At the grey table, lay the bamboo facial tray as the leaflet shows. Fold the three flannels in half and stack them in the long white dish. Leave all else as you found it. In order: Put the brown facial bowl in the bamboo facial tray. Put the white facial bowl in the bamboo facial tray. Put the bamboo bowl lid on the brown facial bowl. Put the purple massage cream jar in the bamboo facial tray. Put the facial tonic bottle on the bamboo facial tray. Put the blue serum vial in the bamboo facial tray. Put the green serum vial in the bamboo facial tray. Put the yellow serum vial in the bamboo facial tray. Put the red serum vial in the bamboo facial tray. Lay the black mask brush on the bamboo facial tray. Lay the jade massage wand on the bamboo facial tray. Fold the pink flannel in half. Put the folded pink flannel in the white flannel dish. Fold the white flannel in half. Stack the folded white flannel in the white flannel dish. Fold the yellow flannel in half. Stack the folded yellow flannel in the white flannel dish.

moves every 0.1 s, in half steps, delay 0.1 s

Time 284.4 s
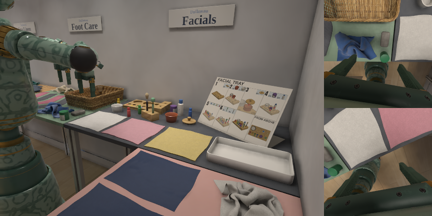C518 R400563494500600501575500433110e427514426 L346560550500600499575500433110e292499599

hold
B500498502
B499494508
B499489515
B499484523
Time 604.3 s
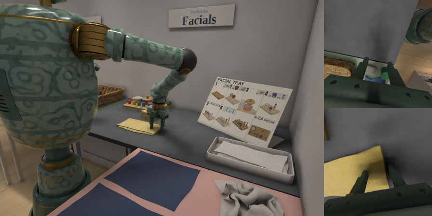C518 R490612493493600505586509450054e519515435 L387569530500600500450500413049e317522545

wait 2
R498502500500500498497
hold
R498502500500498500496
R498504500
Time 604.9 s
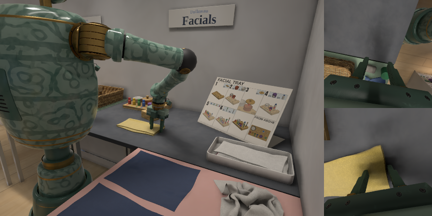C518 R489612493493600505586509450048e519515435 L387569530500600500450500413049e317522545

R498504500500500500496
R496502500
R498502500500500500497
R496504500500500502500
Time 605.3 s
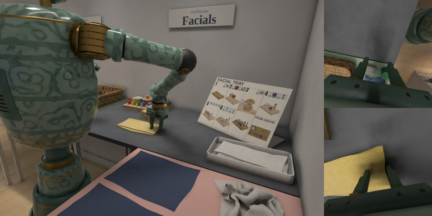C518 R489612493492600505587510451041e518515436 L387569530500600500450500413049e317522545

R498504500500500502496
R496502500
R498502500500500500497
R496504500
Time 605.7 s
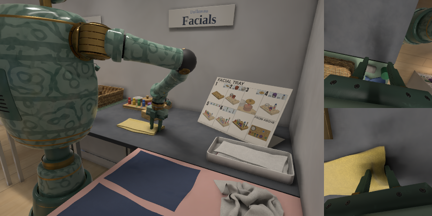C518 R488612494491599506586511451034e518516436 L387569530500600500450500413049e317522545

R496504500500500502496
R496502500
R498502500500502502497
R496504500
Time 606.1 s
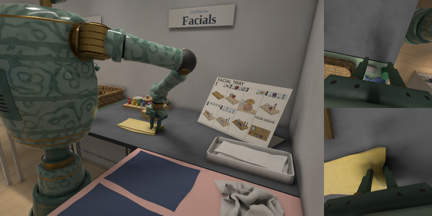C518 R487612494489599507586513451027e518516435 L387569530500600500450500413049e317522545

R496504500502500502496
R496502502
R496502500500500502497
R496504500502500504500
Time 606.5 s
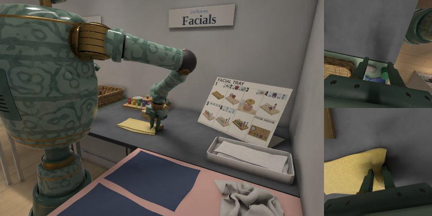C518 R487612494488599508586515451021e518516435 L387569530500600500450500413049e317522545

R496504500502500504496
R496502500502500504500
R496502500502500504495
R494502503502500504500
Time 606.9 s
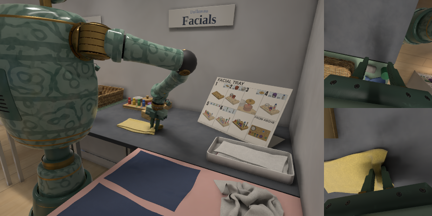C518 R486612495485598510586518451014e519517434 L387569530500600500450500413049e317522545

R496504500503500506494
hold
R498502500500500500494
R498502500500500500494
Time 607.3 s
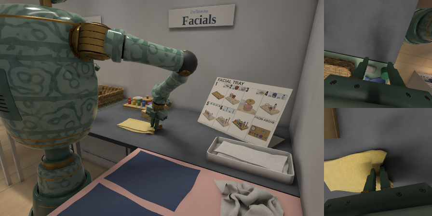C518 R486612495482598511585521452009e519517433 L387569530500600500450500413049e317522545

R498504500500500500495
R498504500500502500495
hold
hold
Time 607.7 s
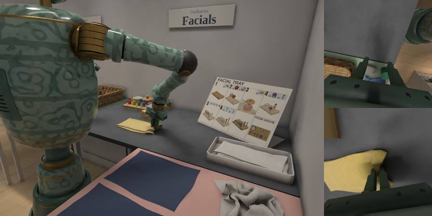C518 R486612495482598511585521451009e519517433 L387569530500600500450500413049e317522545

R498498500
R498494500498500500500
R496490500496500498500
R496482500
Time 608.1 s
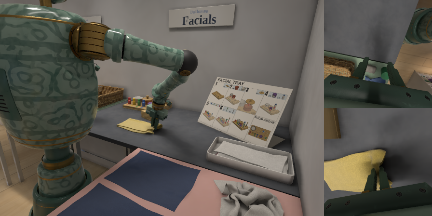C518 R486611495482598511585521451008e519516433 L387569530500600500450500413049e317522545

R498472500497500494500
R500466500495500493500
R498464500495500493500
R496464500493500493500
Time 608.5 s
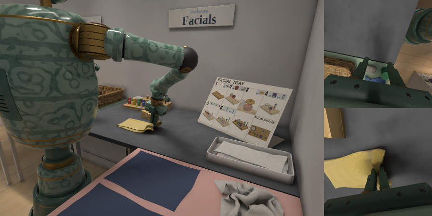C518 R485604495486599508586516451008e520512434 L387569530500600500450500413049e317522545

R496464500493500491500
R496464500493498489500
R498470500495500491500
R498478500495500493500
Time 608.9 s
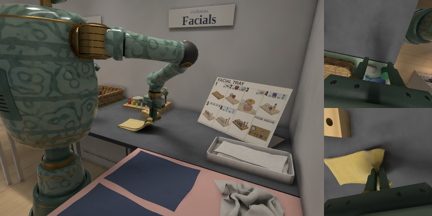C518 R484596495493600504587508451008e519507437 L387569530500600500450500413049e317522545

R498484500495500495500
R498490502498500496500
R498496500
R500498498
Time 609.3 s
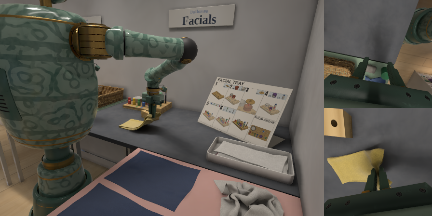C518 R484594496497600501587504450008e519506439 L387569530500600500450500413049e317522545

hold
hold
R500494500500500498500
R500484500498500496500
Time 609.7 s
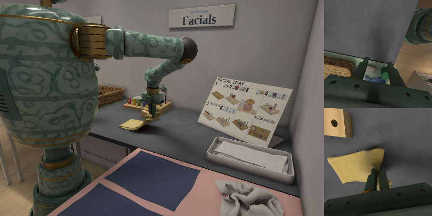C518 R484593496497600501587504450008e519505438 L388569530500600500450500413049e317522545

R502472498498500496500
R504460498497500494500
R505446495495500493500
R507436493493500491500
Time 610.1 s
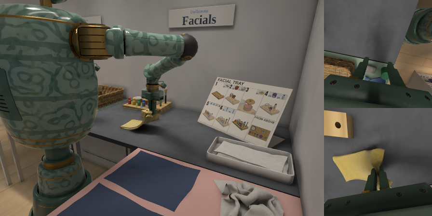C518 R485586495500600500587500451008e519500438 L388569530500600500450500413049e317522545

R509432491493500489500
R513432488493500489500
R516434484490500487500
R519436478490500487500
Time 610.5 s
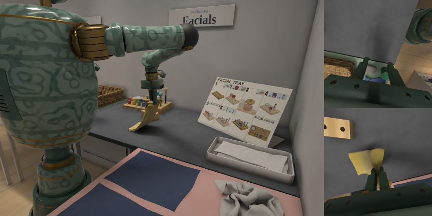C518 R487571493508600495587491451008e519490437 L387569530500600500450500413049e317522545

R525440473490500487500
R533442470490500487500
R538450465490502487500
R544458461492502485500
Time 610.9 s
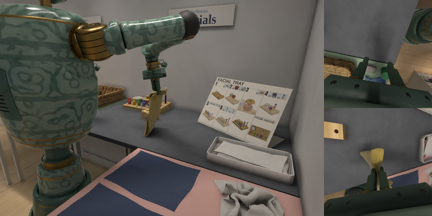C518 R494558487518598489585479452008e519482431 L387569530500600500450500413049e317522545

R547466456492500485500
R549470456490500487500
R551478454491500489500
R555484453493500489500
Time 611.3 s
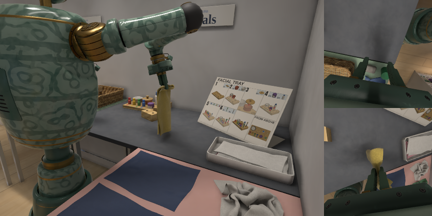C518 R504551478527595484582469453008e520479421 L387569530500600500450500413049e317522545

R557488453495500491500e506520447
R555492455495500491500e506524447
R557496455493500491500e504526449
R557496455495500491500e502534447
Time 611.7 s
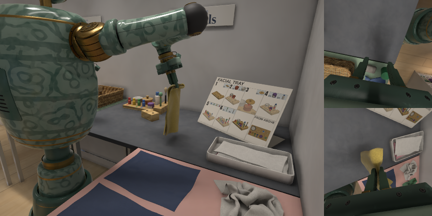C518 R517548468533592481580462454007e522484409 L388569530500600500450500413049e317522545

R557498455495500493500
R557500455495500493500
R557502457497500492500
R558504459497500492500
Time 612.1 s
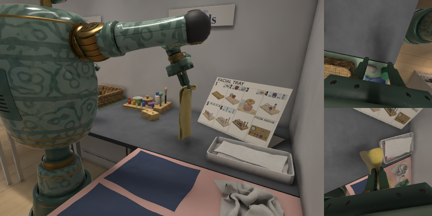C518 R530548458538590478578457456007e521491397 L388569530500600500450500413049e317522545

R546504466
R535502474498500496500
R524500481
R515500488
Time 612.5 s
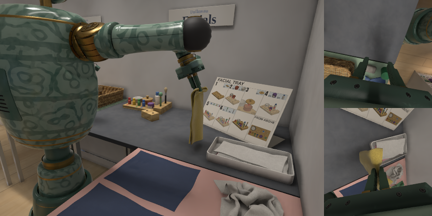C518 R539549451540589477577454456007e519495391 L388569530500600500450500413049e317522545

R505500495498500498500
hold
hold
hold
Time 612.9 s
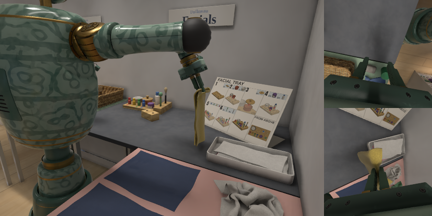C518 R541549450541588476577453457007e519495391 L388569530500600500450500413049e317522545

hold
hold
hold
hold
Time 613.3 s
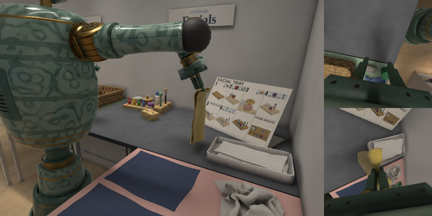C518 R541549450541588476577453457007e519495391 L388569530500600500450500413049e317522545

hold
hold
hold
hold
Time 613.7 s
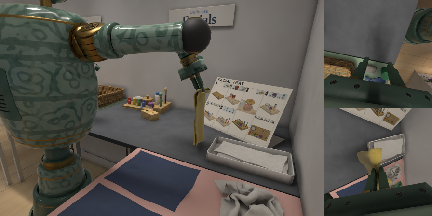C518 R541549450541588476577453457007e519495391 L388569530500600500450500413049e317522545

hold
hold
hold
hold
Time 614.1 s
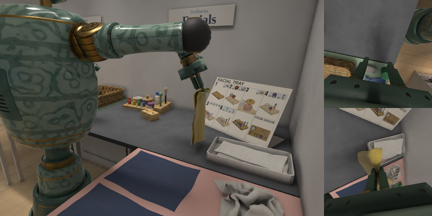C518 R541549450541588476577453457007e519495391 L388569530500600500450500413049e317522545

hold
hold
hold
hold
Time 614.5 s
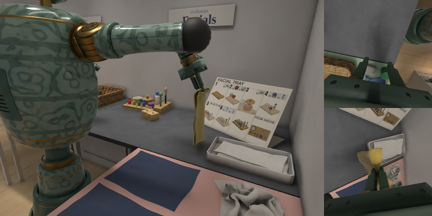C518 R541549450541588476577453457007e519495391 L388569530500600500450500413049e317522545

hold
hold
hold
hold
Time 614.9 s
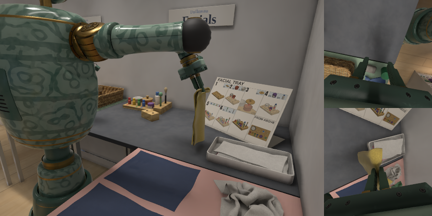C518 R541549450541588476577453457007e519495391 L388569530500600500450500413049e317522545

hold
hold
hold
hold
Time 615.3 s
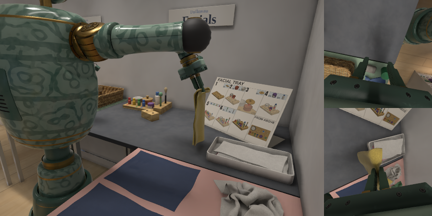C518 R541549450541588476577453457007e519495391 L388569530500600500450500413049e317522545

hold
R504500500
R508502499500500498500
R514506498500500496500
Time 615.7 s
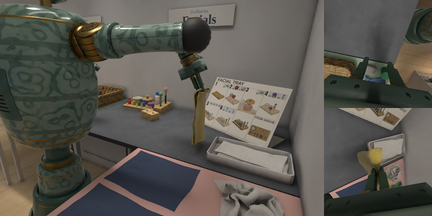C518 R541549450541588476577453457007e519495391 L387569530500600500450500413049e317522545

R522508497497500494500
R528510497497500494500
R534514494497500494500
R535516490497500492500
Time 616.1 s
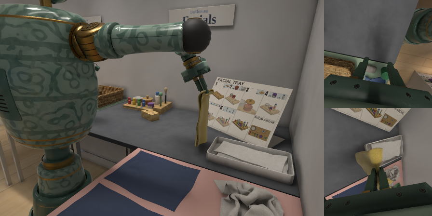C518 R547551450543586475575450457007e520496391 L388569530500600500450500413049e317522545

R533518488
R531520486499500494500
R530520484
R528520483500500496500
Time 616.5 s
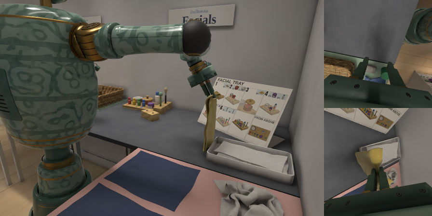C518 R554556447547584473573446458007e519497390 L388569530500600500450500413049e317522545

R528520483
R526522483498500496500
R526522483
R526522483
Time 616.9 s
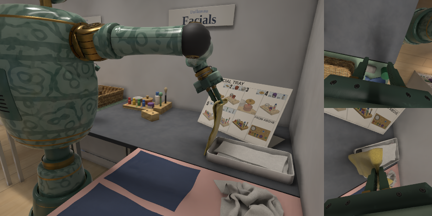C518 R560561444548583472572445459007e519499389 L388569530500600500450500413049e317522545

R524522483
R524524481
R526524483502500500500
R524524483
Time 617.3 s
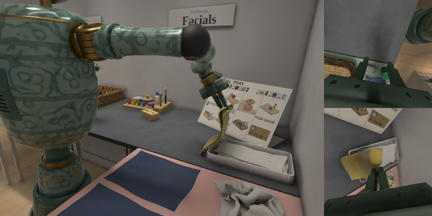C518 R566567440548583472572445458007e519500388 L387569530500600500450500413049e317522545

R524524481
R524522481
R524524481500500500500
R524524481
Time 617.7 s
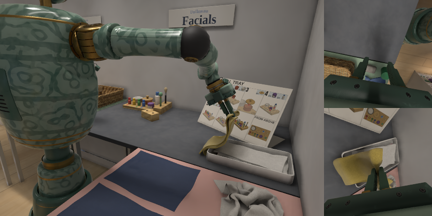C518 R572572436548584473572445458007e519501388 L388569530500600500450500413049e317522545

R524522479
R524522479502500500500
R522524479
R524522481
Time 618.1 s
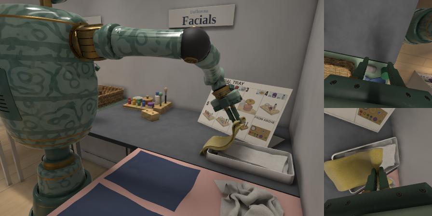C518 R578578432547584473573446458007e519501389 L387569530500600500450500413049e317522545

R524522481500500500500
R524522481502500502500
R524522479
R521522477
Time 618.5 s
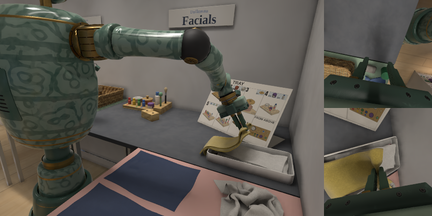C518 R583583428546585474574447457007e519502391 L388569530500600500450500413049e317522545

R522522479500500500500
R524520479
R525520477e501514508
R525522477502500500500
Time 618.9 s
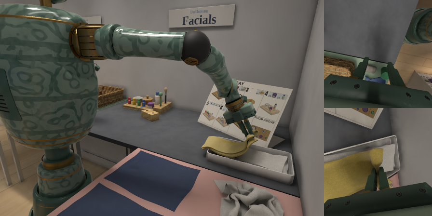C518 R588589423545585474574448457007e520504393 L388569530500600500450500413049e317522545

R524522479
R524520479500500500500
R523520477
R526520479
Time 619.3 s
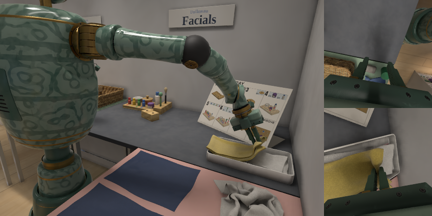C518 R594594418544586474574449457007e521507397 L388569530500600500450500413049e317522545

R526520479502500500500
R524520479
R524518479500500500500
R522514483
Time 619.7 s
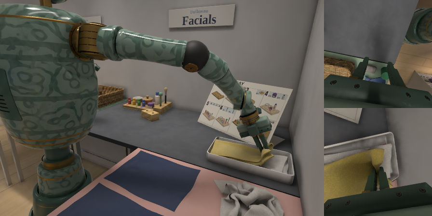C518 R599599414544586475575450457007e521511402 L388569530500600500450500413049e317522545

R519512488
R511508491
R505504493
hold
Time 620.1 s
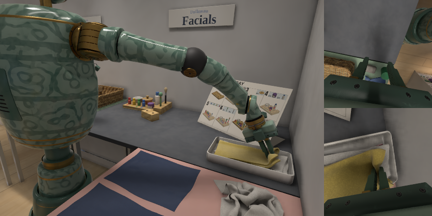C518 R603602411544586475575450457007e521514405 L388569530500600500450500413049e317522545

hold
hold
R504496498500500500510
R507494495500500498518
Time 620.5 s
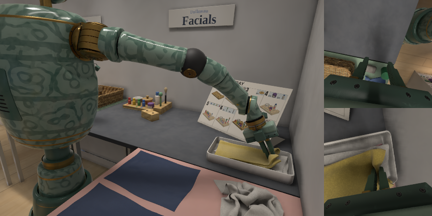C518 R603602411544586475575450457013e521515405 L387569530500600500450500413049e317522545

R507494495498500496500
R507494495498500496508
R507494495
R507494495498500498500
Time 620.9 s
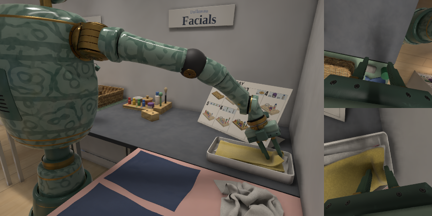C518 R605601410546585474574448457033e521515406 L388569530500600500450500413049e317522545

R507496495498500496500
R509498493
R513498492500500498500
R515498492498500496500
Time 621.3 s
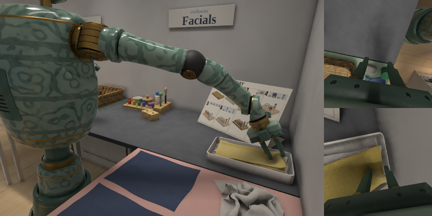C518 R607600409547584473573446458033e521517408 L388569530500600500450500413049e317522545

R513498492
R509496493500500498500
R505490495
R500482498
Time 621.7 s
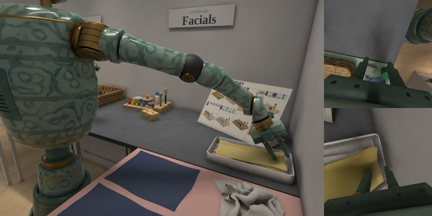C518 R610599407548583472572444458033e521519409 L388569530500600500450500413049e317522545

R492468503500500502500
R485454508502500504500
R470442516505500507500
R452436524505500509500
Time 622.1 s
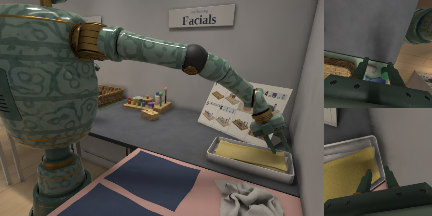C518 R607591409547584473573446458033e521512403 L388569530500600500450500413049e317522545

R441440531505500511500
R436448536507500511509
R430454539508500513500
R426460539508500515510
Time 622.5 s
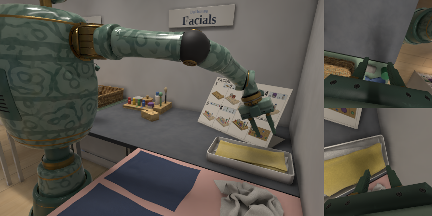C518 R592577417539589478577455455042e517502385 L388569530500600500450500413049e317522545

R422464540508500515500
R420468542506502513509
R418472542506502515500
R419476544508500515506
